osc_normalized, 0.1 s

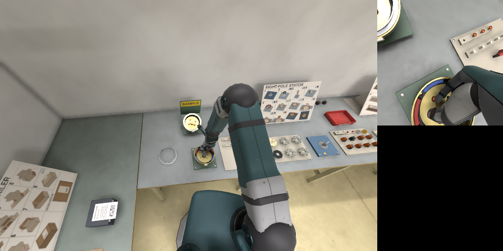R 443 208 872, -38 46 -80, 51 -61 -60, 6, tips 15 32 125, 16 62 125, 6 44 75. Base. Head 14 55. Camera 10 191 1758, 56 14 -82, 24 -97 0

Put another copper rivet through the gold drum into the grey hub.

[-0.003, 0.003, -0.005, 0.000, 0.000, 0.000, 0.87, 0.000, 0.000, 0.000, 0.000, 0.000, 0.000, 0.000, 0.000, 0.000, 0.000, 0.000, 0.000, 0.000, 0.000]
